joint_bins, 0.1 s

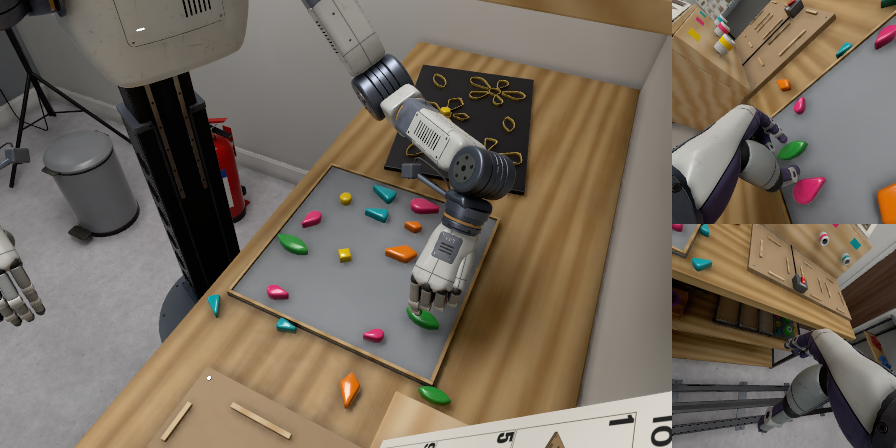R joints 81 125 -147 141 -15 -27 74, 190 -370 85, 0 0 -100, 100 0 0, 96, tips 15 -12 123, 21 106 124, 4 106 125, -13 107 122, -28 104 102. L joints 30 18 -22 77 55 -78 -53, 581 140 53, -1 1 -100, -36 93 1, 22, tips 15 -22 124, 15 -73 126, 7 -44 74, -10 -41 66, -21 -39 60. Torso joints 783. Base. Camera 876 -247 724, -56 40 -73, 60 80 -2

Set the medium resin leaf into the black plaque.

128 128 128 128 128 128 128 255 128 128 128 128 128 128 128 128 128 128 128 128 128 128 128 130 126 127 124 128 128 126 58 128 128 128 128 128 128 128 128 128 128 128 128 128 128 128 128 128 128 128
